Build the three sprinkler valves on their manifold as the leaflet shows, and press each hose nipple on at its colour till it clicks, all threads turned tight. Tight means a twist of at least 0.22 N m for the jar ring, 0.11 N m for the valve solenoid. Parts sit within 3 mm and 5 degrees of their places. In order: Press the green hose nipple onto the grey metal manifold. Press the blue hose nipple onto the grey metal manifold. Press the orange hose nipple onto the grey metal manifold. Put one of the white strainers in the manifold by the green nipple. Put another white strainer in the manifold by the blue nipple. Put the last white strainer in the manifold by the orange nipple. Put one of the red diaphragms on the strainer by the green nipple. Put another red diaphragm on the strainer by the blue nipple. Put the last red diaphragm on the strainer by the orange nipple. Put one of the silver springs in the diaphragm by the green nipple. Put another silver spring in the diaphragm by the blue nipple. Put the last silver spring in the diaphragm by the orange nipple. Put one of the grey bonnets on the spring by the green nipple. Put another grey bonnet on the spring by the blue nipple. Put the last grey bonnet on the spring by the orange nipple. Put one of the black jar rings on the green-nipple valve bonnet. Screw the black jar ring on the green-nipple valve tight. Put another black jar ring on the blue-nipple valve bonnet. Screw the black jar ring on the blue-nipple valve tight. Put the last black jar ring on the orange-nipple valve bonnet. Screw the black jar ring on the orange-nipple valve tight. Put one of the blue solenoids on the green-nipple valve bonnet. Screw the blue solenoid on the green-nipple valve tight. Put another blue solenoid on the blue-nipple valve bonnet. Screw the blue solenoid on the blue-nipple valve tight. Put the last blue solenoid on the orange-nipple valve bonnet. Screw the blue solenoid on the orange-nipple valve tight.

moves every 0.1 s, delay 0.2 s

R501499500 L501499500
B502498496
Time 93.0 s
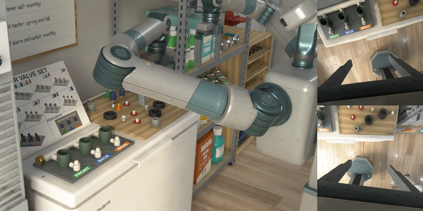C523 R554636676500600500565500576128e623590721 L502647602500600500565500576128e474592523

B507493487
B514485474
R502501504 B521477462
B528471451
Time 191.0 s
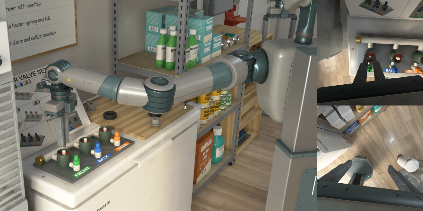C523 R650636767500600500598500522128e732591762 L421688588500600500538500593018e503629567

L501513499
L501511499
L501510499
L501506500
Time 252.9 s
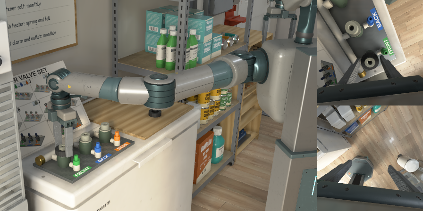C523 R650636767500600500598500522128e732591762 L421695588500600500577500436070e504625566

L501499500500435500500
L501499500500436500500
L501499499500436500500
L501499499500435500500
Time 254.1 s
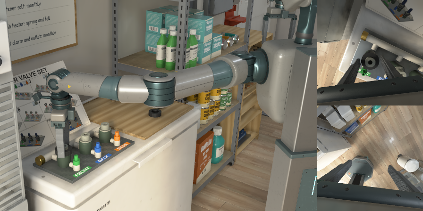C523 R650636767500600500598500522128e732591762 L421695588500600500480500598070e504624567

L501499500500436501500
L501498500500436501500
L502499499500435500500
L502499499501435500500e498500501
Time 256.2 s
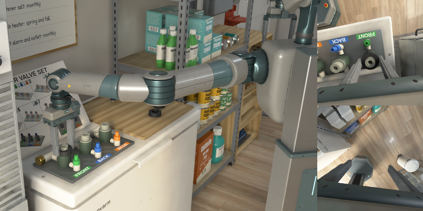C523 R650636767500600500598500522128e732591762 L421695588500600500439500421059e504623567

L501499499500564500500
L502499499500565500500
L502499499500565500500
L502499499500565500500
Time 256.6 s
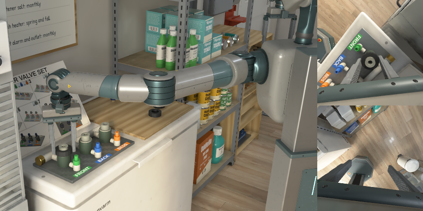C523 R650636767500600500598500522128e732591762 L421695588500600500402500480059e504623567

L502499499500565500500
L502499499500565500500
L502499499500564500500
L502499499500564500500e498506501
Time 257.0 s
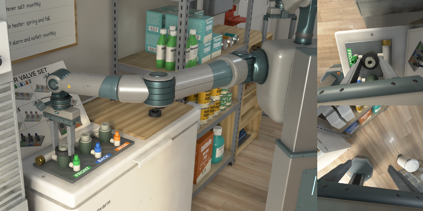C523 R650636767500600500598500522128e732591762 L421695588500600500426500567059e504624566

L502499499500565500500
L502499499500565500500
L502499499500565500500
L502499499500565500500
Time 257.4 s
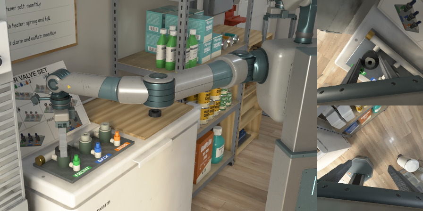C523 R650636767500600500598500522128e732590762 L421695588500600500498500600059e504625566

L502499499500565500500
L502499499500565500500
L502499499500564500500
L502499499500564500500
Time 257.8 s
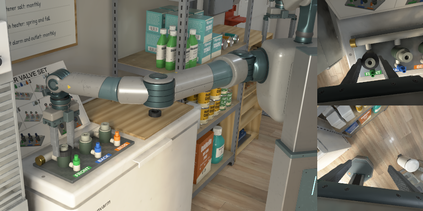C523 R650636767500600500598500522128e732591762 L421695588500600500572500569059e504625567

L502499498500565500500
L502499498500565500500e501503500
L502500498500565500500
L502499498500565500500
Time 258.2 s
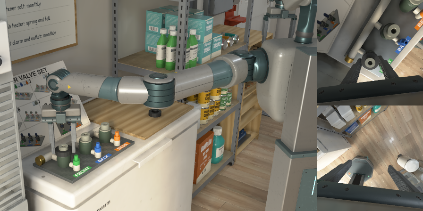C523 R650636767500600500598500522128e732591762 L421695588500600500600500494059e504625567

L501499499500565500500
L501500499500564500500
L501500499500564500500
L501500499500565500500
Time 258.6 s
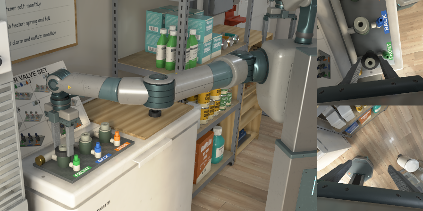C523 R650636767500600500598500522128e732591762 L421695588500600500564500423059e504625567

L501499499500553500500
L501499499500531500500
hold
hold
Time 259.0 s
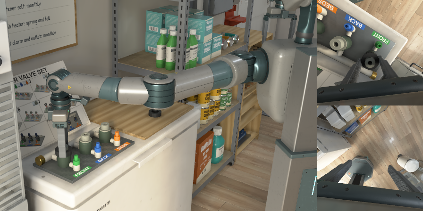C523 R650636767500600500598500522128e732591762 L421695588500600500501500400059e504625567

hold
L501499499500500500511
hold
hold
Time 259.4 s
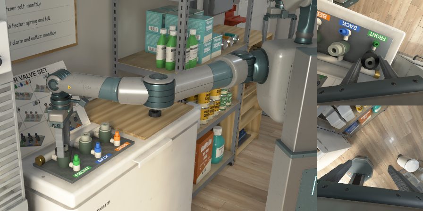C523 R650636767500600500598500522128e732591762 L421695588500600500491500400059e504625567

hold
L502499500500496500500
L502499499500477500500
L501499499500456501500e501504499
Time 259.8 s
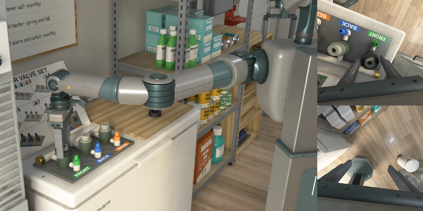C523 R650636767500600500598500522128e732591762 L421695588500600500492500400070e504625567

L501499499500441501500
L501499500500436500500
L501498499501435500500
L501498500500436500500
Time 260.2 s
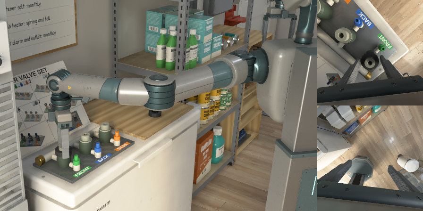C523 R650636767500600500598500522128e732591762 L421696588500600500554500416070e504626566

L501498499500436500500
L501499499500435500500
L501499499500435500500
L501499499500435500500e499502501
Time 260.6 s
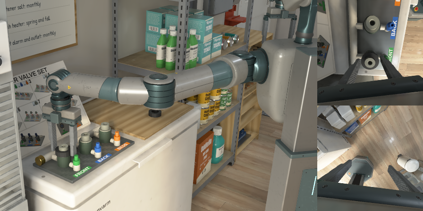C523 R650636767500600500598500522128e732591762 L421695588500600500598500482070e504625567

L502499500500436500500
L501499500500435500500
L501499499500435500500
L501498499500435500500
